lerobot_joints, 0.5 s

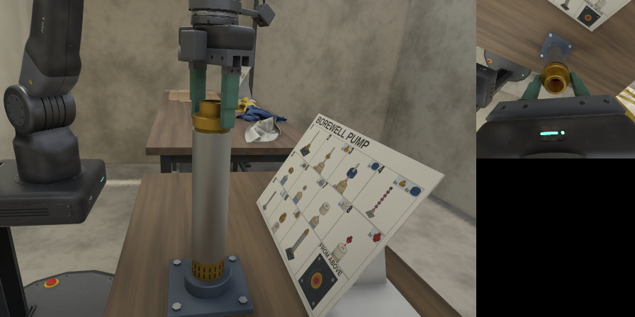R joints 38 34 63 0 83 109, 451 -394 1037, 0 0 -100, 54 -84 0, 58. Torso joints 387. Base. Camera 406 -839 1129, 18 92 -33, 98 -17 6
{"j1.pos": 38.4, "j2.pos": 33.7, "j3.pos": 63.0, "j4.pos": 0.0, "j5.pos": 83.1, "j6.pos": 108.7, "grip.pos": 53, "t1.pos": 387.3, "forward.pos": 0.0, "left.pos": 0.0, "turn_left.pos": 0.0}

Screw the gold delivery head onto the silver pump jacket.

{"j1.pos": 38.3, "j2.pos": 33.8, "j3.pos": 62.9, "j4.pos": -0.1, "j5.pos": 83.3, "j6.pos": 165.5, "grip.pos": 43, "t1.pos": 387.3, "forward.pos": 0.0, "left.pos": 0.0, "turn_left.pos": 0.0}
